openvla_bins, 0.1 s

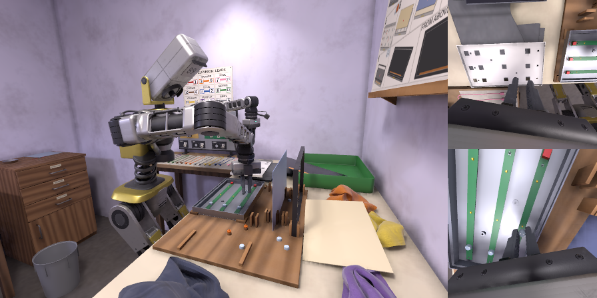R 93 167 891, 4 98 20, 99 -6 12, 14. L 151 -44 1187, 4 98 20, -61 18 -77, 18. Base. Camera 401, -4 -98 -20

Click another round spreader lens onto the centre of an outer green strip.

128 132 129 128 128 128 1 128 128 128 128 128 128 42 128 128 128
